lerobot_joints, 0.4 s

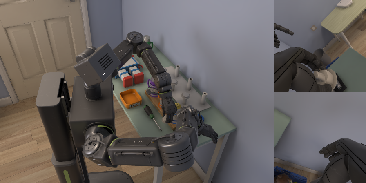R joints 125 30 -126 116 69 -58 93, 520 -86 203, 0 0 -100, 100 0 0, 80, tips 13 -7 104, 18 86 105, 3 86 105, -11 86 102, -24 85 87. L joints 103 57 -110 131 90 -42 -2, 390 95 153, 0 0 -100, -28 96 0, 25, tips 13 -19 104, 20 -57 105, 5 -56 105, -8 -34 50, -18 -33 44. Torso joints 647. Base. Camera 150 -780 1147, 8 74 -67, 100 -10 0
{"right_j1.pos": 124.5, "right_j2.pos": 29.6, "right_j3.pos": -126.0, "right_j4.pos": 115.7, "right_j5.pos": 69.3, "right_j6.pos": -58.2, "right_j7.pos": 93.1, "right_grip.pos": 99, "right_thumb_x.pos": 12.6, "right_thumb_y.pos": -7.0, "right_thumb_z.pos": 104.0, "right_index_x.pos": 18.2, "right_index_y.pos": 85.8, "right_index_z.pos": 105.4, "right_middle_x.pos": 3.0, "right_middle_y.pos": 85.7, "right_middle_z.pos": 104.8, "right_ring_x.pos": -10.9, "right_ring_y.pos": 86.5, "right_ring_z.pos": 102.4, "right_little_x.pos": -23.8, "right_little_y.pos": 85.1, "right_little_z.pos": 87.4, "left_j1.pos": 102.7, "left_j2.pos": 57.3, "left_j3.pos": -109.9, "left_j4.pos": 130.6, "left_j5.pos": 90.0, "left_j6.pos": -41.5, "left_j7.pos": -1.8, "left_grip.pos": 31, "left_thumb_x.pos": 12.8, "left_thumb_y.pos": -19.2, "left_thumb_z.pos": 104.3, "left_index_x.pos": 20.1, "left_index_y.pos": -56.7, "left_index_z.pos": 105.4, "left_middle_x.pos": 5.5, "left_middle_y.pos": -56.4, "left_middle_z.pos": 105.3, "left_ring_x.pos": -7.9, "left_ring_y.pos": -33.6, "left_ring_z.pos": 49.6, "left_little_x.pos": -17.6, "left_little_y.pos": -33.5, "left_little_z.pos": 44.3, "t1.pos": 646.9, "forward.pos": 0.0, "left.pos": 0.0, "turn_left.pos": 0.0}

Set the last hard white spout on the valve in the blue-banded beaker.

{"right_j1.pos": 124.7, "right_j2.pos": 29.6, "right_j3.pos": -125.9, "right_j4.pos": 115.7, "right_j5.pos": 69.6, "right_j6.pos": -58.3, "right_j7.pos": 92.8, "right_grip.pos": 100, "right_thumb_x.pos": 12.5, "right_thumb_y.pos": -7.8, "right_thumb_z.pos": 103.7, "right_index_x.pos": 18.1, "right_index_y.pos": 86.5, "right_index_z.pos": 105.4, "right_middle_x.pos": 3.0, "right_middle_y.pos": 85.7, "right_middle_z.pos": 104.9, "right_ring_x.pos": -10.8, "right_ring_y.pos": 85.6, "right_ring_z.pos": 102.2, "right_little_x.pos": -23.8, "right_little_y.pos": 85.3, "right_little_z.pos": 87.5, "left_j1.pos": 104.5, "left_j2.pos": 64.3, "left_j3.pos": -106.1, "left_j4.pos": 115.1, "left_j5.pos": 111.7, "left_j6.pos": -51.0, "left_j7.pos": -29.8, "left_grip.pos": 13, "left_thumb_x.pos": 13.6, "left_thumb_y.pos": -31.7, "left_thumb_z.pos": 101.2, "left_index_x.pos": 19.2, "left_index_y.pos": -51.0, "left_index_z.pos": 103.8, "left_middle_x.pos": 5.3, "left_middle_y.pos": -49.8, "left_middle_z.pos": 102.9, "left_ring_x.pos": -8.9, "left_ring_y.pos": -34.5, "left_ring_z.pos": 47.8, "left_little_x.pos": -17.6, "left_little_y.pos": -34.2, "left_little_z.pos": 43.2, "t1.pos": 645.2, "forward.pos": 0.0, "left.pos": 0.0, "turn_left.pos": 0.0}
